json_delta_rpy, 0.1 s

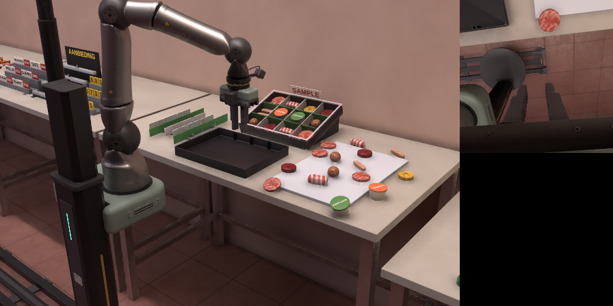R 237 -319 229, 0 0 -100, 1 -100 0, 24. Base. Camera -832 -1302 762, 66 64 -39, 68 -73 -3

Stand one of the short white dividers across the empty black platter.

{"arm": {"position": {"x": 12.1, "y": 22.9, "z": -4.4}}}
